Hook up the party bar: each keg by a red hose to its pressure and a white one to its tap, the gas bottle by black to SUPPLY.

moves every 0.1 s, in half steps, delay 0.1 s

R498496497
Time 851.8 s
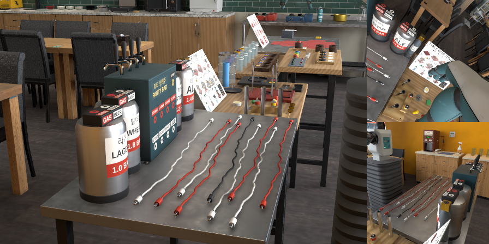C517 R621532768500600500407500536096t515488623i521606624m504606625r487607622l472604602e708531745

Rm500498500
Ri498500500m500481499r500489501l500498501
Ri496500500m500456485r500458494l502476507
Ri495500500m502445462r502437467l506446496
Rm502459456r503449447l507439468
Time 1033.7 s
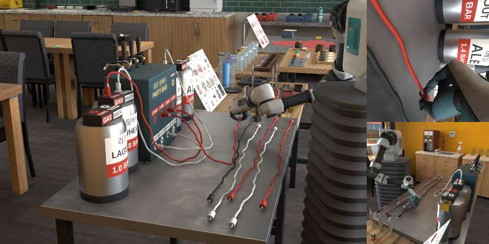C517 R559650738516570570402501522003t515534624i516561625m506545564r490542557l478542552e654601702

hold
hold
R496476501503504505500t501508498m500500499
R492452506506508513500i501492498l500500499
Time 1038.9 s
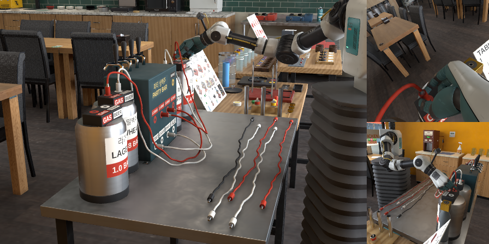C517 R491585767427559465463509593004t515534624i515561625m506545563r490543556l478542551e606572722

hold
hold
hold
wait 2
R503498498
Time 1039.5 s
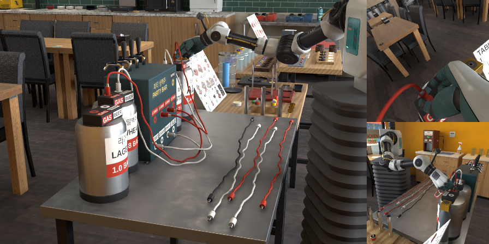C517 R491586767427559465463509593004t516534624i515561625m506545563r490543556l478542551e606572722

R503500498501500502500
R502500496t501510497
R502502496t501512496i502490497
R502504496t501514495i502488496
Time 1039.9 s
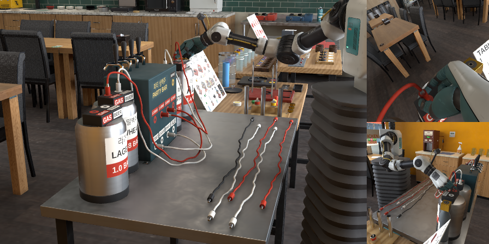C517 R491586767427559466463508593004t516534624i516561625m506545563r490543556l478542551e606572722

R502508496503500501500t501515495i502486496
R502510496t501517494i502484494
R503512498503500501500t502518493i503483493
R501514497t501518493
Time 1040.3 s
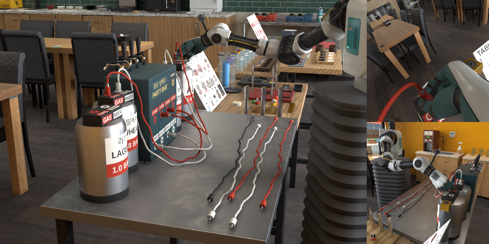C517 R491586767426559467463506593003t517535624i516560625m506545563r490543556l478542551e607573722

R501514497502500499500i503484494
hold
R501504497498500497500
R498496497495500496500
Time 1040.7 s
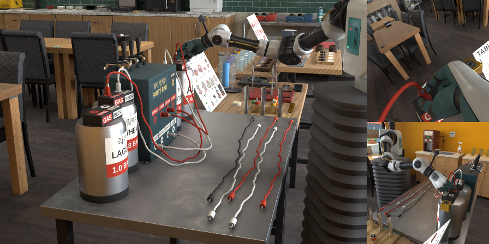C517 R492587767426559467463505593003t517535624i518560625m506545563r490543556l478542551e607573722

R498496497495500496500
hold
hold
hold
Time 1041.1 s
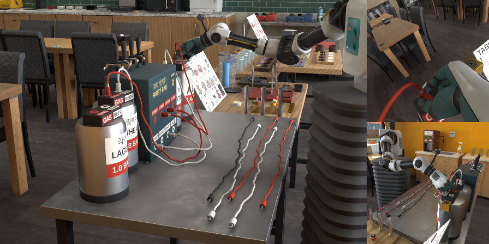C517 R491586767427559466463508593003t516535624i517560625m506545563r490543556l478542551e606572722

hold
hold
R502502496
R502506496503500501500
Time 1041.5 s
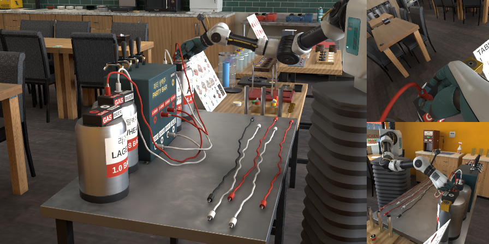C517 R491586767427559466463508593003t516535624i517560625m506545563r490543556l478542551e607572722

R502510496t501519493i501483493
R502512496503500501500
R501516497503500501500
R501518497
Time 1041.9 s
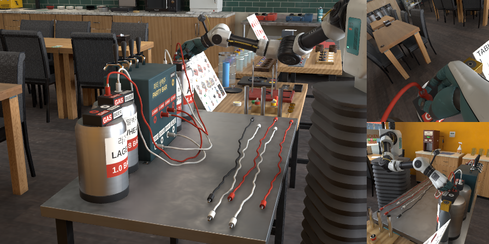C517 R491587767426559468463505593003t517535624i516560625m506545563r490543556l478542551e607573722

R502518496
R502512496
R501504497498500497500
R501496497495500496500
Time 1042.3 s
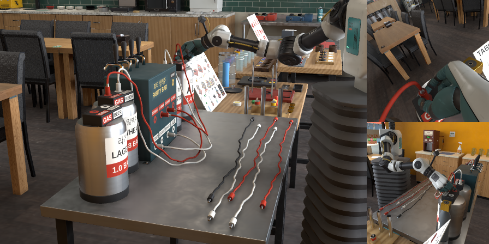C517 R491587767426559467463505593003t517535624i516560625m506545563r490543556l478542551e607573722

R499496496
R502496496
hold
hold
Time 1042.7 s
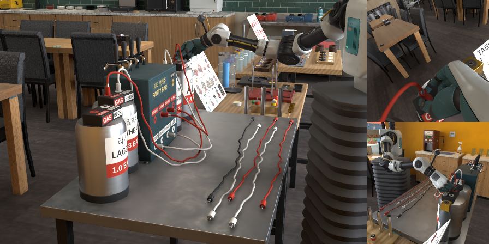C517 R491587767427559466463507593003t516535624i516560625m506545563r490543556l478542551e607573722

hold
Rt500514495i502487496
R503494498502500499500t500505499i501495499
R501482497508500494500t500499500i500501500
R498468497515500490500t500498500i500502500
